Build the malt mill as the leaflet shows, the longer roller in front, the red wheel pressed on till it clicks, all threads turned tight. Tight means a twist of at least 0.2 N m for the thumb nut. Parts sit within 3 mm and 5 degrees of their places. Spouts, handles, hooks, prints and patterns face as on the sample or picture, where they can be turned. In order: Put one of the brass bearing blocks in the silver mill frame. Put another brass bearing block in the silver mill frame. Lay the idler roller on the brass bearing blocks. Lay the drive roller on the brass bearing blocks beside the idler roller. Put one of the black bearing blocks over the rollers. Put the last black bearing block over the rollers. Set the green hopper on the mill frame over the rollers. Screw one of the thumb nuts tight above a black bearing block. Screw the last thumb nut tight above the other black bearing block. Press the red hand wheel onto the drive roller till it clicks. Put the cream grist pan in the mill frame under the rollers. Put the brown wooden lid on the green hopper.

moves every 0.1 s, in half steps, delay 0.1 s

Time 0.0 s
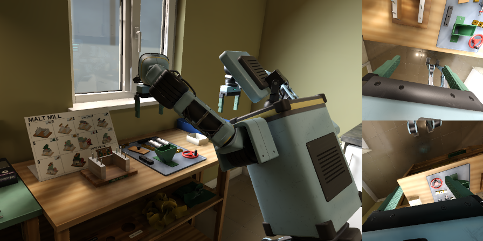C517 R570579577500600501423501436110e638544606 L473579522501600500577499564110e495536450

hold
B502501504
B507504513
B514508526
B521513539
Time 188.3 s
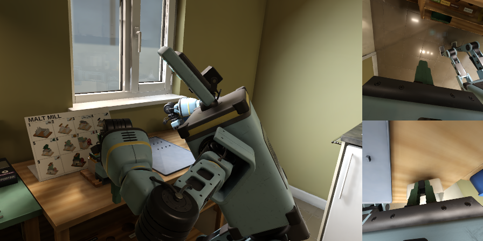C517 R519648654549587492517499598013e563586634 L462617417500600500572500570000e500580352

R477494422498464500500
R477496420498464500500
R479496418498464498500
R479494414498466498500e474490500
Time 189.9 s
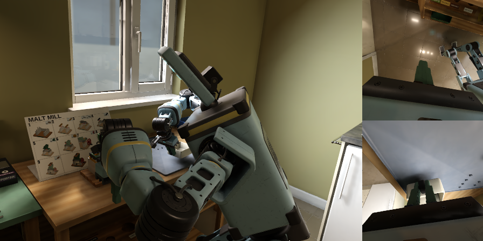C517 R501644574528587541418500557013e518576621 L462617417500600500572500570000e500580352

R479496400498464500500e409486409
R479496398498462500500e417492407
R479494400500464500500e425470389
R479496402500464500500e437470389
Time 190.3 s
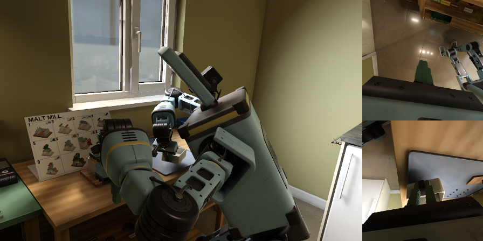C517 R496643551516587547405500532013e498572601 L462617417500600500572500570000e500580352

R475496404500464500500e449488395
R475496404498464500500e459502402
R473496408498464500500e469500404
R471496410500462500500e475502412
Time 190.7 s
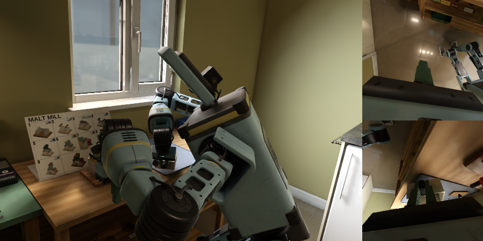C517 R491642530503587550400500505013e486568577 L462617417500600500572500570000e500580352

R471496414500462500500e485488412
R469498418500464502500e495470412
R465498424500464502500e499480424
R461496430500464500500e499498440
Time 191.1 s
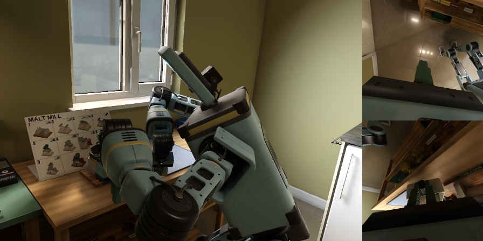C517 R484641511488586549403500477013e482565557 L462617417500600500572500570000e500580352

R457496438498464500500e498508456
R455498448498462500500e494528476
R450500461500462500500e492536494
R444502475500464502500
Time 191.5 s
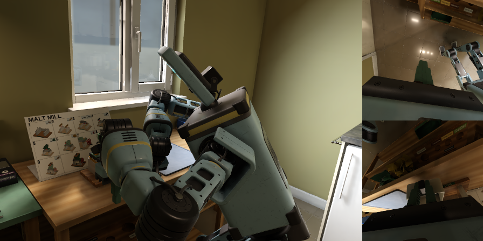C517 R475641498476587543413500450013e481568547 L462617417500600500572500570000e500580352

R440506497500468502500e502490510
R444512515500472500500
R464520518500482500500
R486526510
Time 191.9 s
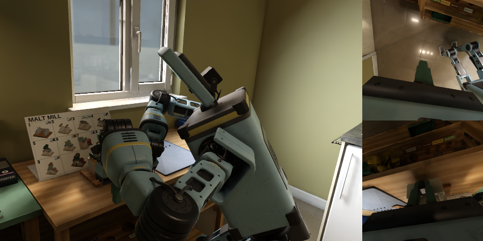C517 R462643498466587537427500432013e481569549 L462617417500600500572500570000e500580352

R498518502
L500500498
hold
hold
hold
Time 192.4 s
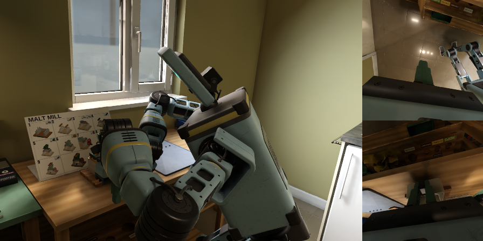C517 R462646498466587536428500431013e481571550 L462617417500600500572500570000e500580352

R494502508
R490504516
R488504520
R488502518
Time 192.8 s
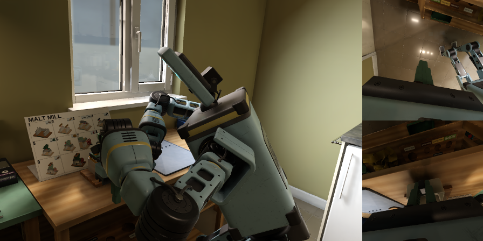C517 R460647501466587536427500431013e481571552 L462617417500600500572500570000e500580352

R486500514
R486500512
R492500508
R498500504
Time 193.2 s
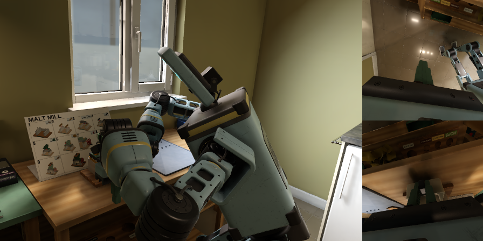C517 R457647504466587536427500431013e481571555 L462617417500600500572500570000e500580352

hold
hold
R486498514
R472500530
R462500542
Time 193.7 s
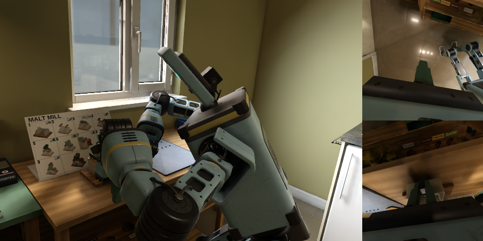C517 R456647505466587536428500431013e481571556 L462617417500600500572500570000e500580352

R458500544
R456500544
R458500544
R462500542
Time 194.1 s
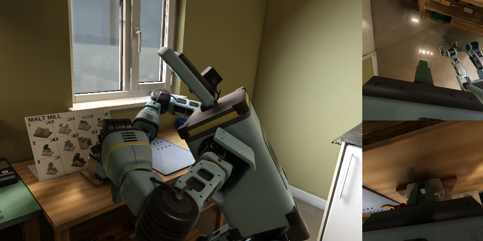C517 R447647514466587536427500431013e482571564 L462617417500600500572500570000e500580352

R466500536
R474502528
R482504520500498502500
R484504516
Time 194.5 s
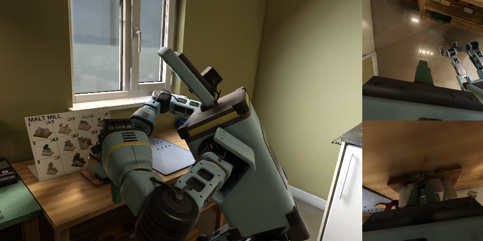C517 R440647522466587536427500431013e483571569 L462617417500600500572500570000e500580352

R488502512
R494502506
hold
hold
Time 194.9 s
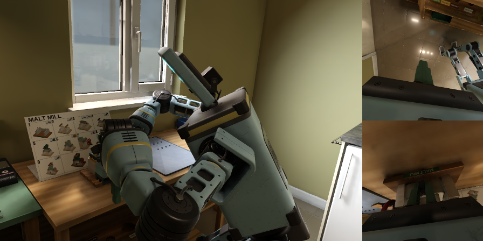C517 R438648524465587536428500431013e483572571 L462617417500600500572500570000e500580352

R496500504
R498500502500500500517
hold
hold
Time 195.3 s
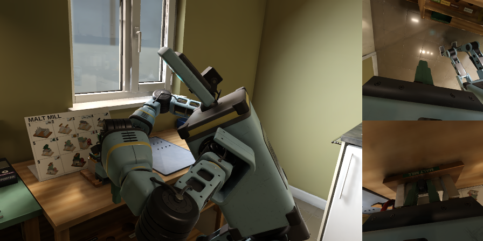C517 R437648524465587536428500431030e483572571 L462617417500600500572500570000e500580352

R500500500
R502498498
R512488488
R524476474
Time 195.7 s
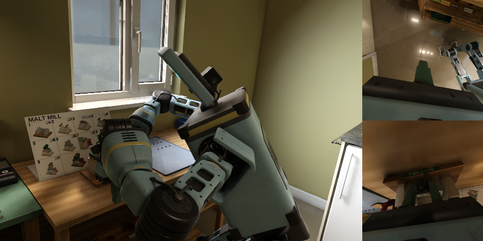C517 R438647524465587536428500431030e483572571 L462617417500600500572500570000e500580352

R528472470
R526474474
R516486484
R504496494
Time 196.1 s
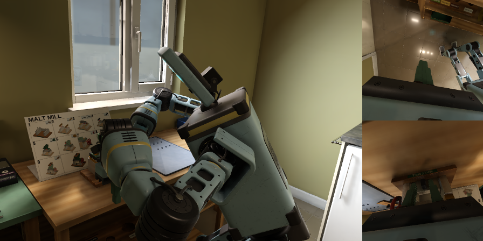C517 R443642518465586536428499431030e483568568 L462617417500600500572500570000e500580352

hold
R500500500
R504500500500502498500
R522498500498508498500
R544498498496512496508
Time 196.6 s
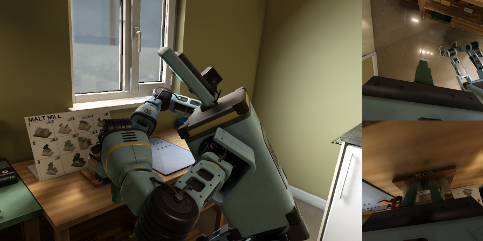C517 R444642518466587536428500431030e483568568 L462617417500600500572500570000e500580352

R572500501494516494500e504492512
R596502505492518494500e506492516
R606500513492520494500e510490526
R608500521492520492500
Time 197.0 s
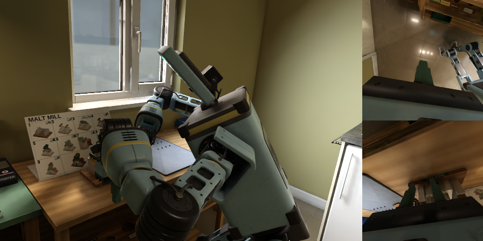C517 R459642518472589536420499440038e484567570 L462616417500600500572500570000e500579352

R602498535490522492500
R593498551488526494500
R573500573488528492500
R549498591488528492500
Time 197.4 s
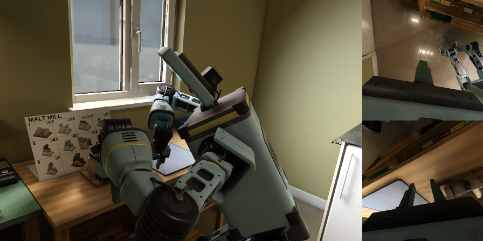C517 R481641526482593532411499454038e488566581 L462617417500600500572500570000e500580352

R521498600488526494500e573506617
R497500602488524496500e585506611
R477500600490522496500e587508597
R465498600490520496500
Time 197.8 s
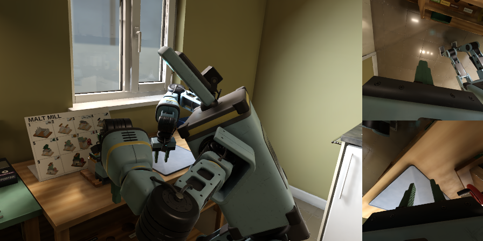C517 R487641547492596526404499472038e503568606 L462616417500600500572500570000e500580352

R457498596492520498500
R455500594492518500500
R451500591492518500500
R445500589492518500500
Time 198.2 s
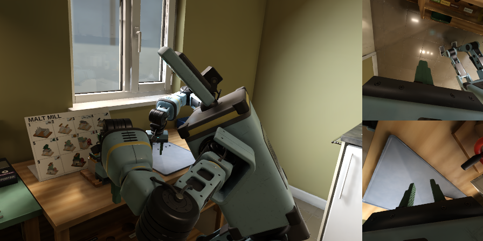C517 R478641568497598519401500487038e520571621 L462617417500600500572500570000e500580352

R443500587492518500500e530504516
R441502587492518500500
R441502587492520502500
R441504585490520502500
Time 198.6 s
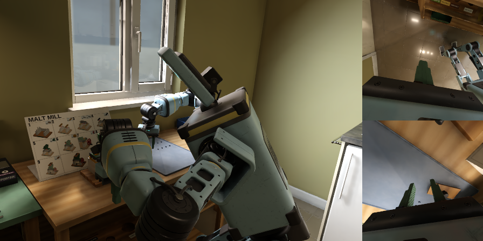C517 R466641588500599512400500501038e527574625 L462617417500600500572500570000e500580352

R441506581488522502500
R445510573490524502500
R463516550492520502500
R482518524494514504500
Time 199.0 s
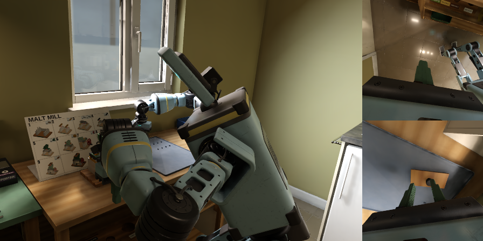C517 R453642606501600503402501518038e526577625 L462617417500600500572500570000e500580352

R492512508
hold
R500500498500500500500
hold
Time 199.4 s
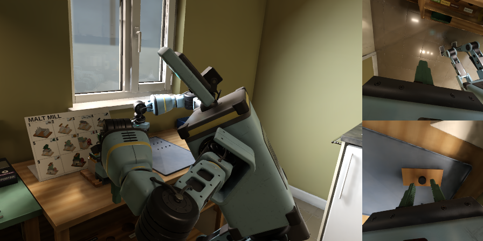C517 R451645609500600500403500524038e525579625 L462617417500600500572500570000e500580352

hold
R500518498
R502536498e494506498
R502542500
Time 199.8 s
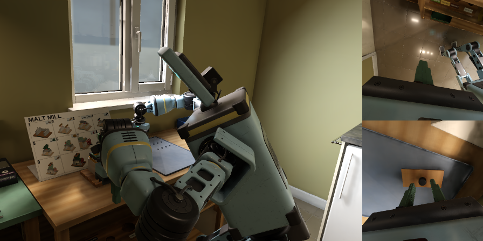C517 R451648609500600500403500524038e525579625 L462617417500600500572500570000e500580352

R500536500500502500500
R500522500
hold
hold
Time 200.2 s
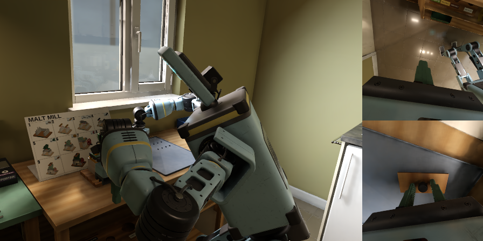C517 R451654609500600500403500525038e524581624 L462617417500600500572500570000e500580352

R500500500500500500496
R500500500
R500500500500500500496
R500500500500500500496
hold
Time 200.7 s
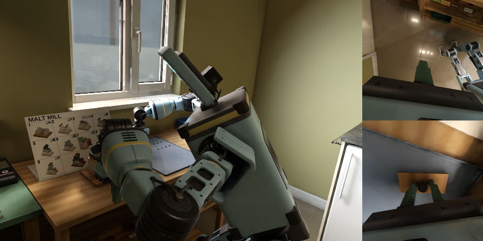C517 R451654609500600500403500525034e524581624 L462617417500600500572500570000e500580352

R500500500500500500496
hold
R500500500500500500496
hold
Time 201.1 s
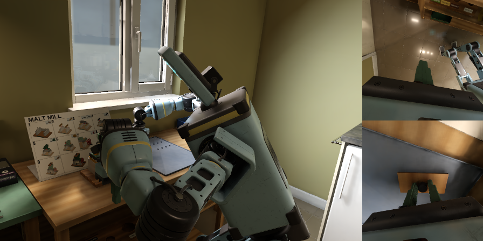C517 R451654609500600500403500525026e524581624 L462617417500600500572500570000e500580352

R500500500500500500496
hold
R500500500500500500496
hold
R500500500500500500496
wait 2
R500476500
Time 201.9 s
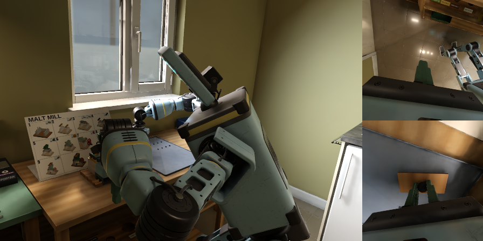C517 R451654609500600500403500525020e524581624 L462617417500600500572500570000e500580352

R500452496
R496428488500502500500
R492414478500504500500
R486408466500506500500
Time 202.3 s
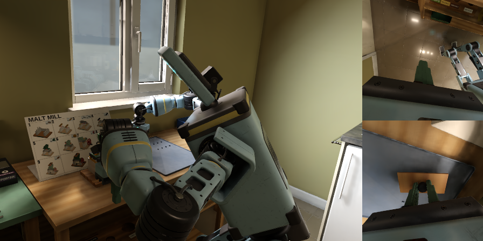C517 R450644608500600500403500526020e525578624 L462617417500600500572500570000e500580352

R482412454500506500500e480458482
R479420444500506500500e468456474
R477426436500508500500
R473432430500508500500
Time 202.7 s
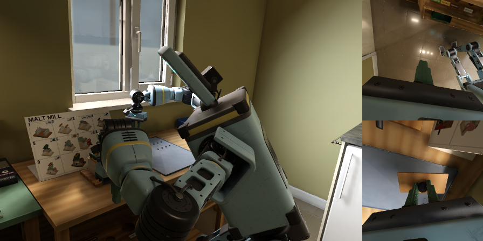C517 R447625598500600500405500530020e521569621 L462617417500600500572500570000e500580352

R473438424500508500500
R471442420500508500500
R471448420500508500500
R469452416500508500500
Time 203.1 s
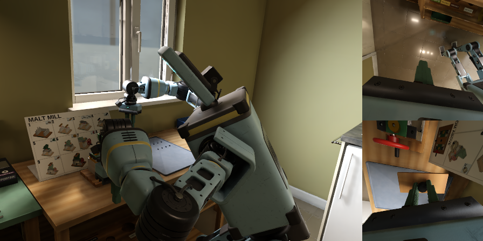C517 R441611582500600500407500536020e511562612 L462617417500600500572500570000e500580352

R469456414500508500500e455468438
R467462412498508500500e457470434
R467466412498510500500
R467472410500510502500
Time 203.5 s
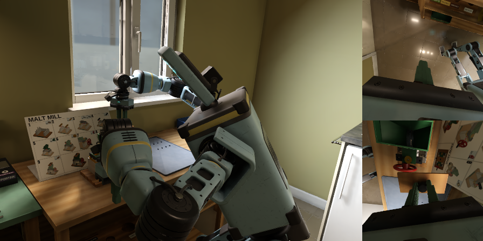C517 R434601562500600500409500542020e501556598 L462617417500600500572500570000e500580352

R467480408500510502500
R471496416500510500500
R475510432500510500500
R484522462
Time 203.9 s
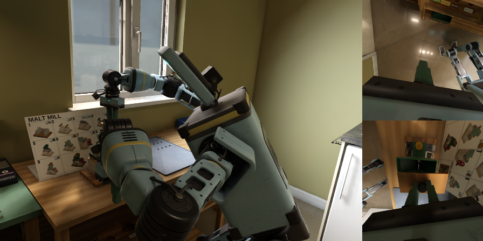C517 R427597543500600500413500549020e492554582 L462617417500600500572500570000e500580352

R494526488500502502500
R500518500
hold
hold
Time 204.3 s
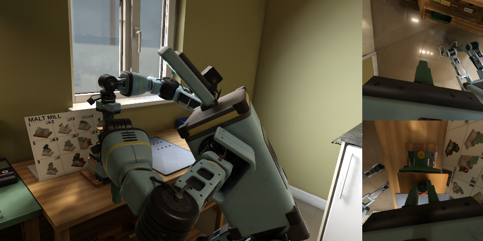C517 R425602538500600500414499552020e490556578 L462617417500600500572500570000e500580352

hold
hold
R502506498
R504510496
R506512496
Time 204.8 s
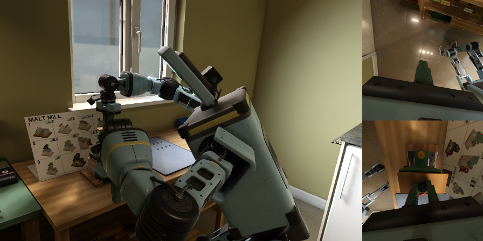C517 R425602537499600500414499552020e490556579 L462617417500600500572500570000e500580352

R506512496
R504510498
R502508498
R500512500
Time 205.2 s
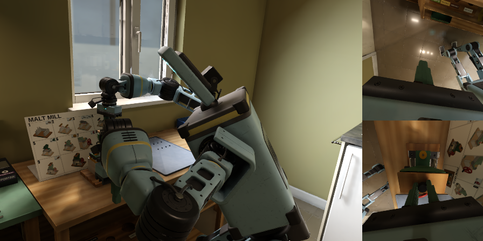C517 R426605537499600500414499552020e490557580 L462617417500600500572500570000e500580352

R500514500
R500508500
R500502500
hold
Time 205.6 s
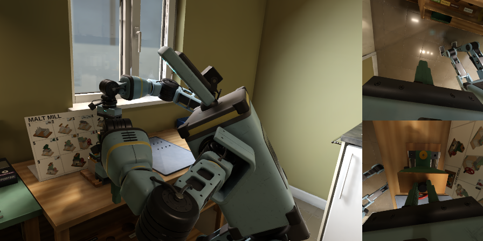C517 R426607537500600500414500552020e490558580 L462617417500600500572500570000e500580352

hold
R500502500500502500511
hold
R500502500500500500500
hold
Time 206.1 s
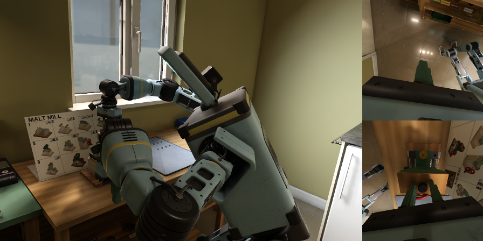C517 R426607537500600500415500552031e490558580 L462617417500600500572500570000e500580352

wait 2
R500478500 L500500500500500500540
R502458502500500500528 L500500500500500500540
R522450508 L500500500500500500540
R546452516e532464534 L500500500500500500540
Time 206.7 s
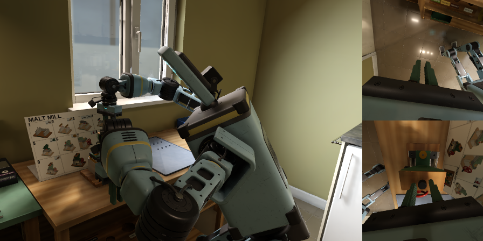C517 R427603537499600500415499552032e490556580 L462617417500600500572500570019e500580352

R566462529 L502500500500500500527
R578476533
R580484533
R576488531
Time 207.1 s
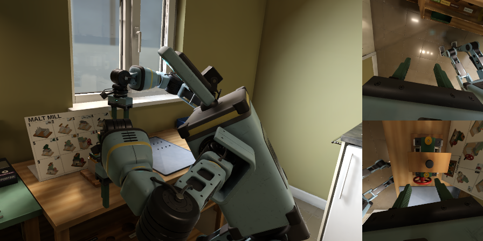C517 R440595542499600500415499552059e499550591 L462617417500600500572500570060e500580352

R562490525
R542492516
R520496508
R506500502500500498500 L498500500
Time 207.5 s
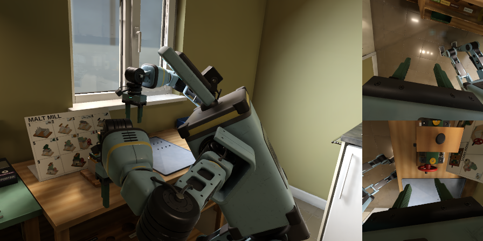C517 R453592548499600500415499552059e508549601 L463617417500600500572500570060e500580352

hold
hold
hold
hold
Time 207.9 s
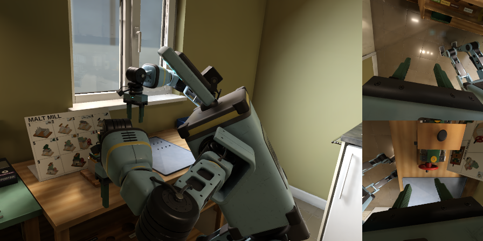C517 R454592548500600500415499552059e508549602 L462617417500600500572500570060e500580352

hold
hold
hold
hold
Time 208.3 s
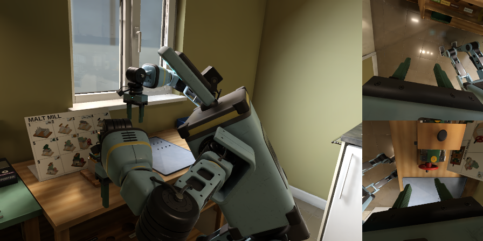C517 R454592548500600500415500552059e508549602 L462617417500600500572500570060e500580352

hold
hold
hold
hold
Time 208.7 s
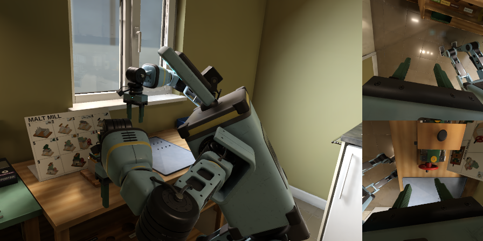C517 R454592548500600500415500552059e508549602 L462617417500600500572500570060e500580352

done
